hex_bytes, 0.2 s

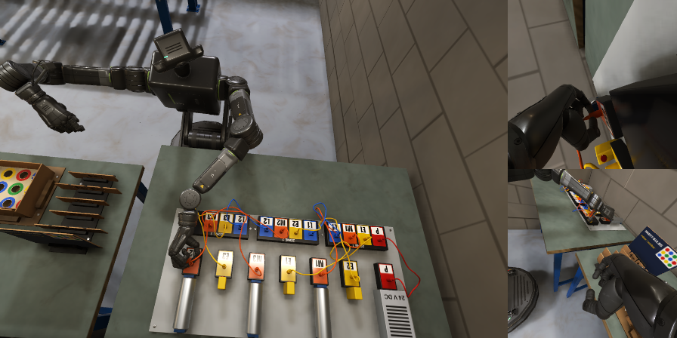R -580 756 562, 20 97 17, 66 0 -75, 12, tips 17 28 106, 17 66 108, 6 43 74, -10 40 66, -21 39 59. L -136 868 95, 52 47 -72, 81 0 59, 2, tips 17 -35 106, 18 -57 109, 6 -45 62, -10 -43 55, -22 -42 51. Base. Camera 1742, 7 88 47, 100 -8 0

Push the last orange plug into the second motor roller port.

8027FD7FF800800800E0880080080080080080080080080080080080080080080080F804806800800800FFF80584F8267FE7A7833800800800800800800800800800800800800
